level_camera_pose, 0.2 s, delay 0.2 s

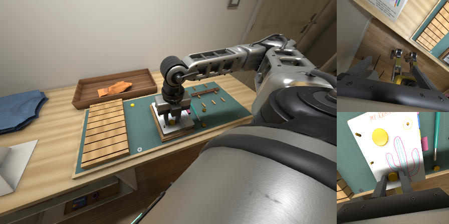R 14 352 275, 0 100 0, 96 0 26, 34. L -357 64 -49, 0 100 0, 75 0 66, 110. Base. Head -41 48. Camera 427, 0 74 68, 100 0 0
R504588319500600500596500526034 L411516238500600500575500566110 B500500500 E500500

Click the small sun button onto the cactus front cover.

R501581321500600500596500526034
